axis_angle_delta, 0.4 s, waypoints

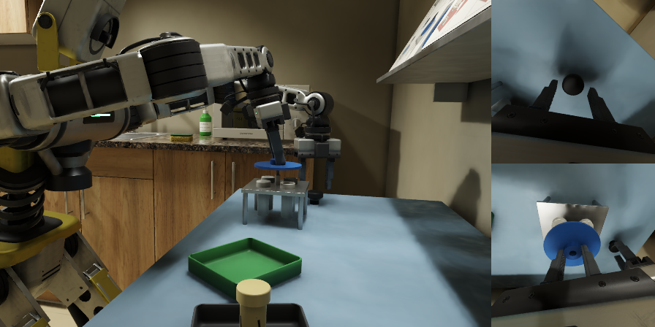R 476 89 959, 26 5 -97, -20 98 0, 31. L 566 245 871, 0 0 -100, 96 29 0, 58. Base. Camera 517 -711 1062, -14 98 -15, 99 14 2

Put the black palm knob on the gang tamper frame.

right position: 0.0 0.0 -2.1; rotation: -0.88 -0.43 0.21 0.1; gripper: 2.0
left position: 0.0 0.0 -2.8; rotation: -0.11 0.05 -0.99 0.5; gripper: 5.2
base: 0.0 0.0 0.0
